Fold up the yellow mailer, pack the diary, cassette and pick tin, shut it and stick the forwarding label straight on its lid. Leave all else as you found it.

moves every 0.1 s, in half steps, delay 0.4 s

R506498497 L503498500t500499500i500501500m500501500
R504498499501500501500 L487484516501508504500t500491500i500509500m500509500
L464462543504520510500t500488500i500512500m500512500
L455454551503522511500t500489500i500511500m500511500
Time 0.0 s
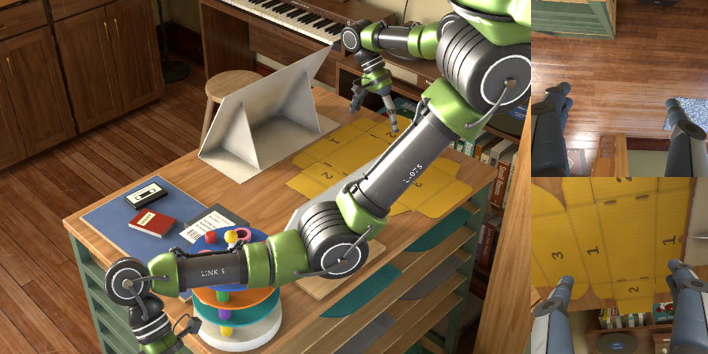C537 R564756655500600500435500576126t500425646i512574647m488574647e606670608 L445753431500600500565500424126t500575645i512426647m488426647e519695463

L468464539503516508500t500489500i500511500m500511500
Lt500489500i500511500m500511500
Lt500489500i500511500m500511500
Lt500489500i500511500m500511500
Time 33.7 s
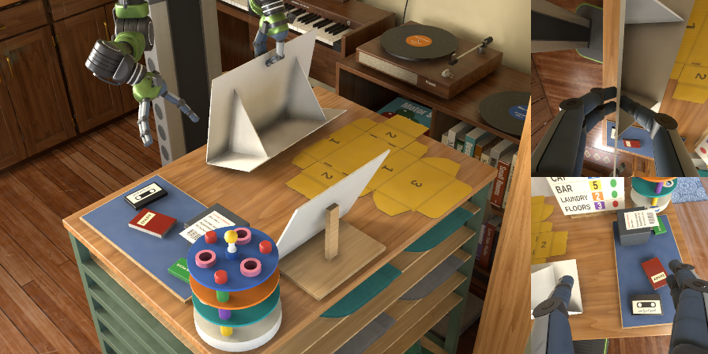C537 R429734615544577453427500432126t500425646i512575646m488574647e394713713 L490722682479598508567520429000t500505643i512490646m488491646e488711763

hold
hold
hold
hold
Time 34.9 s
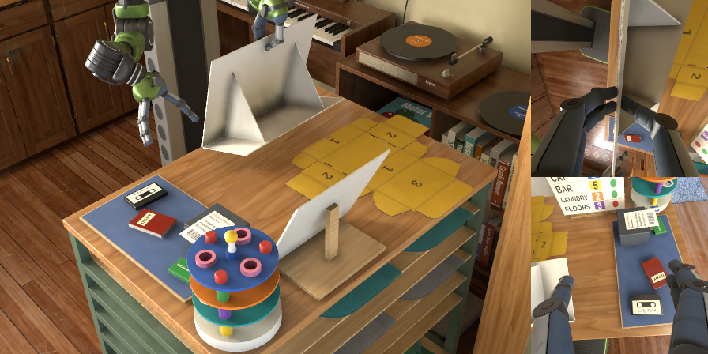C537 R428734615544577453427500432126t500425646i512575646m488574647e394713713 L493712684479597508569521431000t500506643i512490646m488491646e489709758

R577526553503500503500 L589496486499460499500
R587532560 L590496485500458500500
R591532561503500503500 L589496483500458500500
R591532561 L587498482500456500500
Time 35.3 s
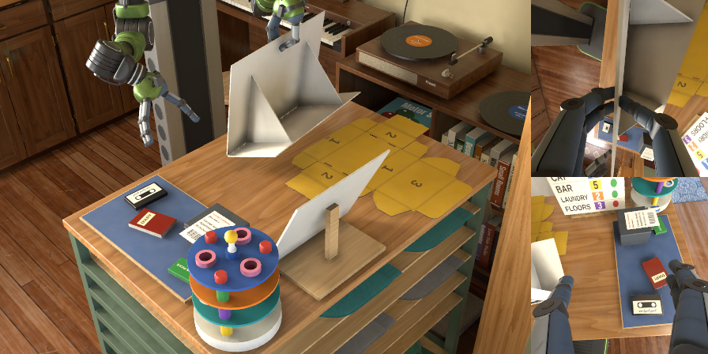C537 R431735616544577453427500432126t500425646i512575646m488574647e394713715 L503712682478597505577521440000t500506643i512491646m488491646e493708756

R590532560503500503500 L587498482499456499500
R590530560 L586498483500456497500
R590532560 L589496483500456497500
R590532560501500501500 L590496482500456500500
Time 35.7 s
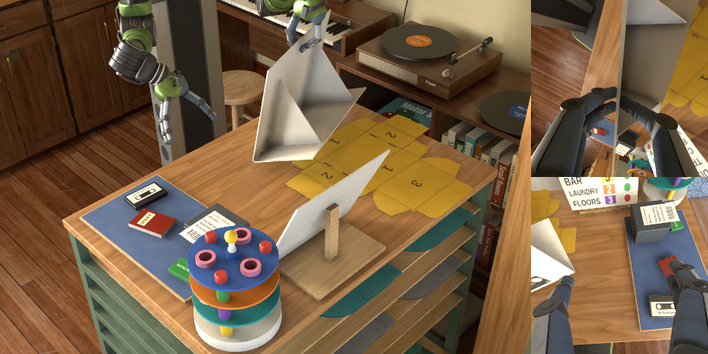C537 R444740625542578454427500432126t500425646i512575646m488574647e396714723 L517712679477597500589521459000t500506643i512490646m488491646e498706752

R590532560503500503500 L595496481500458500500t500490496i500511495m500512495
R590532560 L597498481499458499500
R590532557504498501500 L599498479499460499500
R591534553 L599498479499460499500
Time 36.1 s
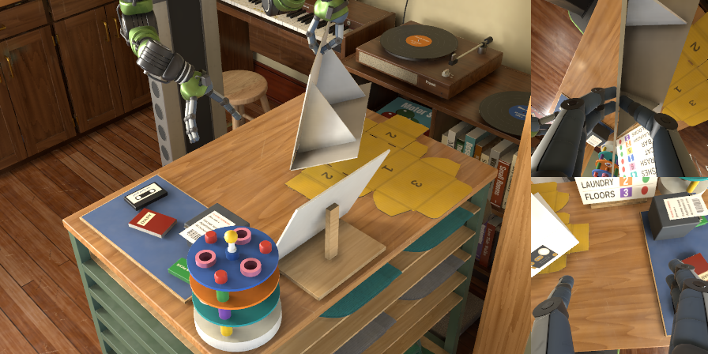C537 R459745634541579455426499432126t500425646i512575646m488574647e395715729 L532712675478597495596521482000t500506643i512490646m488491646e503703747

R592536548504498501500 L599496479499462499500
R595538546 L599496479501462499500
R595538543501500501500 L599498479501462499500
R597538541501500501500 L597498481500462500500
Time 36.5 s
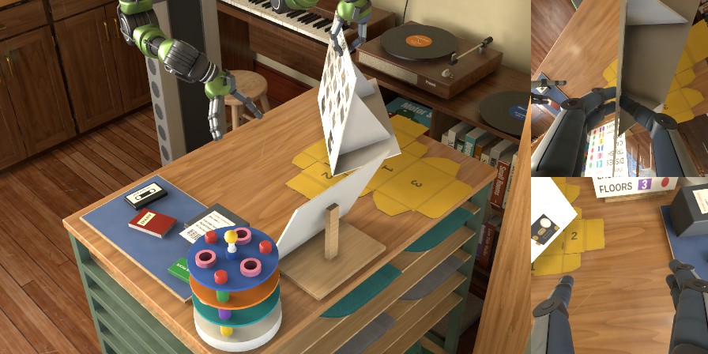C537 R473751643539581457426499432126t500425646i512575646m488574647e395715730 L547713672479597490598521505000t500506644i512491646m488492646e510699743

R595538540503500503500 L597498481499464499500
R595538540 L596496482499466499500
R595538540504498501500 L589496483499470499500
R597538538 L580496486499474499500
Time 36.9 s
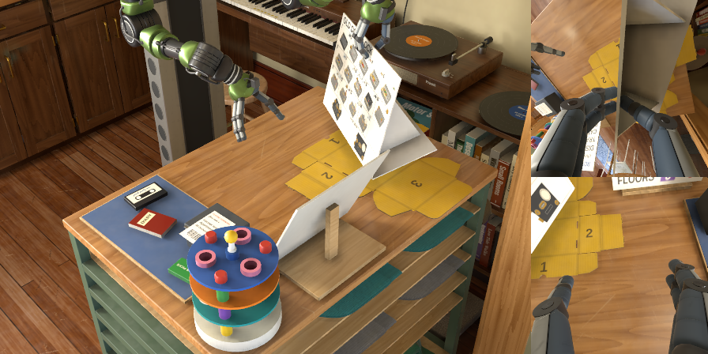C537 R489757650539582458427500432126t500425646i512575646m488574647e398715726 L563713668482597487595521525000t500506644i512491646m488492646e519692737

R597538538504498501500 L571498488499480499500
R594540539 L564498489500484497500
R591544539 L558498489501488499500
R585552536501500501500 L552498492500490500500
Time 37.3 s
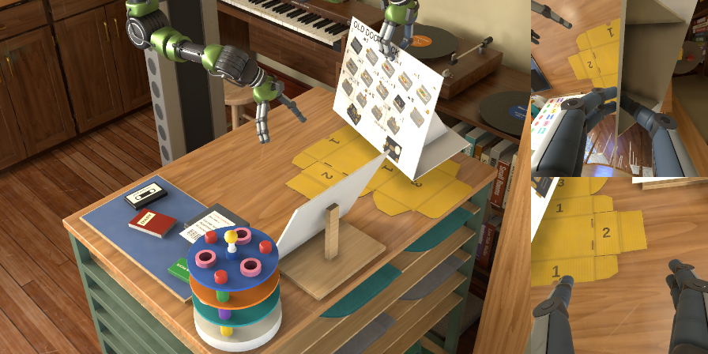C537 R504764656537583459427500432126t500425646i512575646m488574647e405714722 L579713664485597483588521542000t500506644i512491646m488492646e527685733

R564568529501500501500 L537496497
R543578519 L520496500499496499500
R519568513
R504546504 L499494501
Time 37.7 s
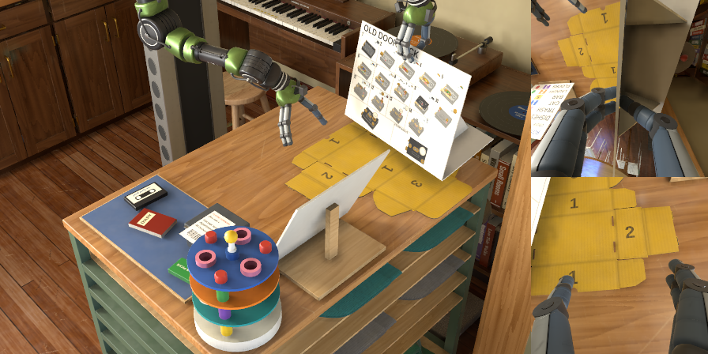C537 R520771662537584461427500432126t500425646i512575646m488574647e415712718 L590713662487597482584521550000t500506644i512491646m488492646e532678730

R497528503
R497518500
hold
hold
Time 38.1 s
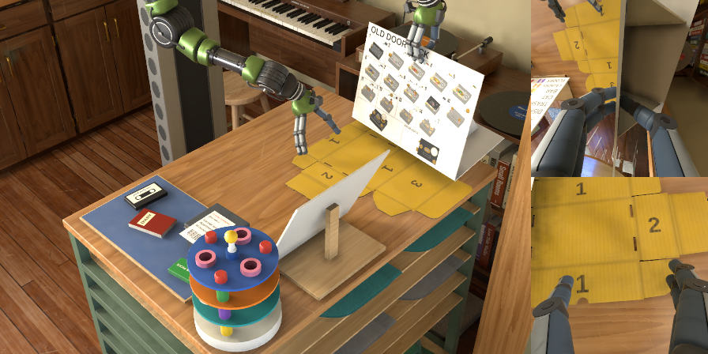C537 R527782665536585461427499432126t500425646i512575646m488574647e421709715 L594714662487597481583521552000t500506644i512491646m488492646e534676730

hold
hold
hold
hold
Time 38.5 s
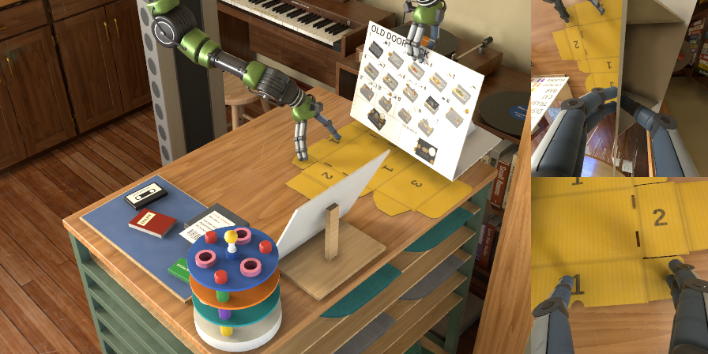C537 R527785665536585461427500432126t500425646i512575646m488574646e422709715 L593713662487597481583521552000t500506644i512491646m488492646e534676730

L493496499
hold
L494496497
Rm500499501
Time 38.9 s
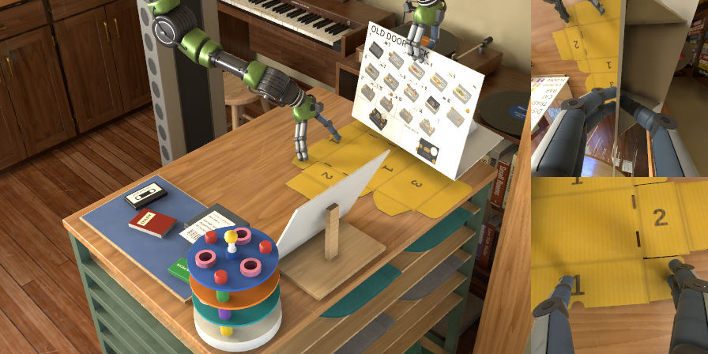C537 R527785665536585461427499432126t500425646i512575646m488575646e423709715 L594713662487597481583521552000t500506644i512491646m488492646e534676730

hold
hold
R497502503490498493500 L496496501
R497506506477498486500m500498500
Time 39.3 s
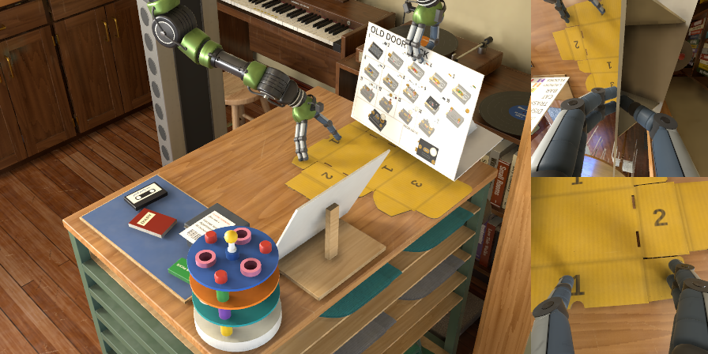C537 R527785665536585461427499432126t500425646i512575646m488575646e423709715 L593713661487597481583521552000t500506644i512491646m488492646e534676729

R496508507467498479500
R496508507464498479500
R496510504474498483500m500496501
R494512506484498490500
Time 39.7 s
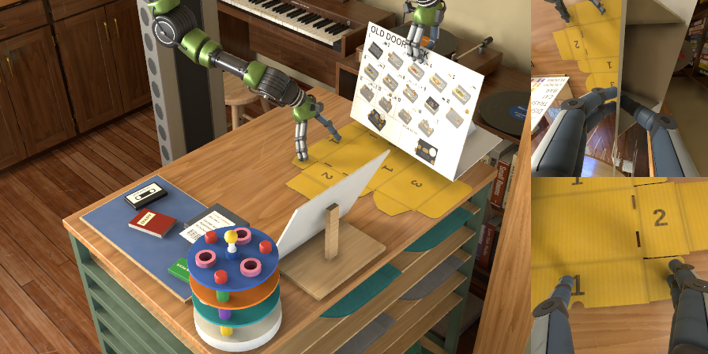C537 R527785665537583459427498432126t500425646i512575646m488575647e421710716 L593713661487597481583521552000t500506644i512491646m488492646e534676729

R482512513
R468512524
R455512534m500499501
R448512542500500503500
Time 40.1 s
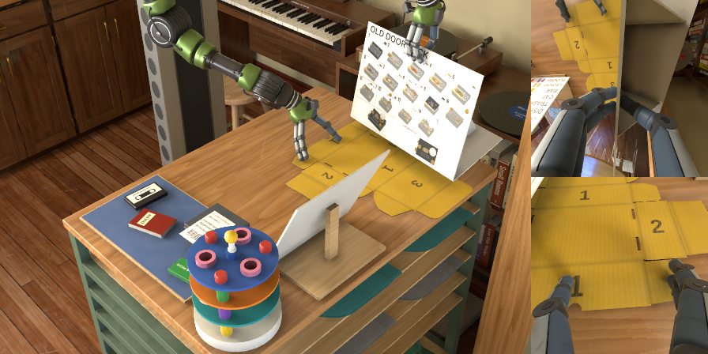C537 R527786665546571446427495432126t500425645i512575646m488574646e418711719 L593713661487597481583521552000t500506644i512491646m488492646e534676729

R444512543 Lt500491496i500511494m500512494
R445510542t500502501
R458510532
Rt500503501m500498501
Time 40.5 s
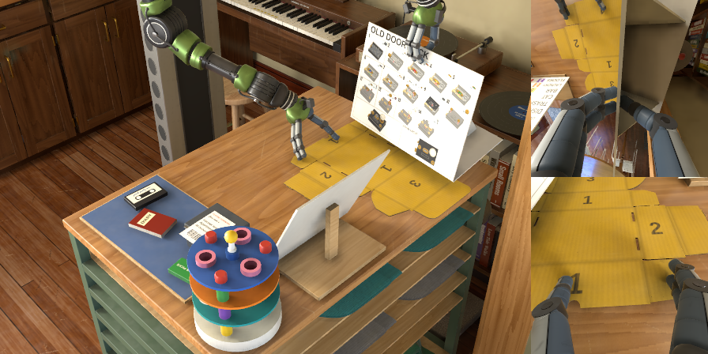C537 R524786668547569445427495432126t500424645i512575646m488574646e412713722 L593714661487597481583521552000t500506644i512491646m488492646e534676729

hold
Rt500504501
Rt500504502
hold
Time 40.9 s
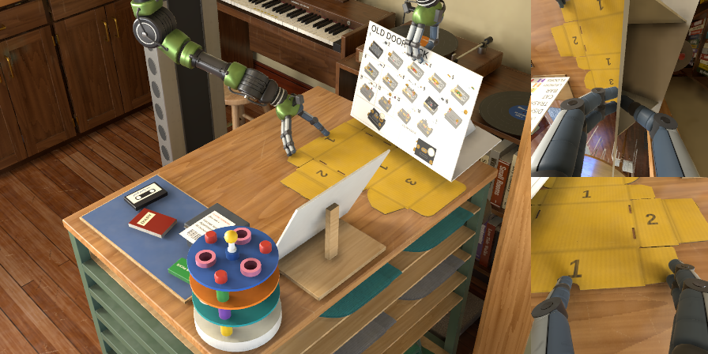C537 R518786673547569445427495432126t500423645i512575646m488574647e405714725 L593713661487597481583521552000t500506644i512491645m488492646e534676729

Rt500499500i500501500m500501499
Rt500492496i500509496m500509496
Rt500482489i500518490m500519489
Rt500476484i500523485m500523486
